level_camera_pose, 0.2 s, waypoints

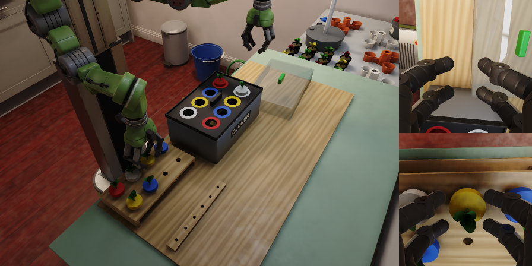R -187 694 593, 0 100 0, 58 0 82, 40, tips 19 -28 146, 18 28 146, -18 28 146, -18 -28 146. L 198 575 1028, 0 100 0, 86 0 -51, 25, tips 19 20 146, 18 -20 146, -18 -21 146, -18 21 146. Base. Camera 774, -2 71 71, 100 3 0
R453674398500600500558500582040t500500500i500500500m500500500r500500500 L549644507500600500586500449025t500500500i500500500m500500500r500500500 B500500500

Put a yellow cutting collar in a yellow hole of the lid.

R453676399500600500558500582040m500501500r500499500
